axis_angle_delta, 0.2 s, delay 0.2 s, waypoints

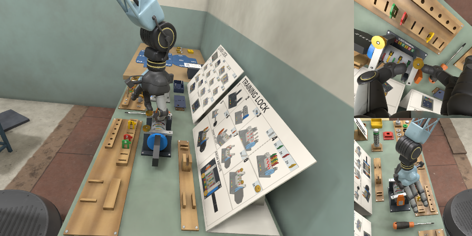R 726 58 92, 1 0 -100, -31 95 0, 33, tips 0 -27 158, 30 124 157, 0 30 162, -30 125 157. Camera 636 -551 487, 24 80 -54, 97 -21 12

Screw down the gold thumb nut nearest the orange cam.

position: 0.1 1.3 0.0; rotation: -0.04 -0.06 -1.00 0.5; gripper: 2.6; thumb: 0.0 -0.1 0.0; index: 0.0 -0.1 0.1; middle: 0.0 -0.8 -0.3; ring: 0.0 0.0 0.0
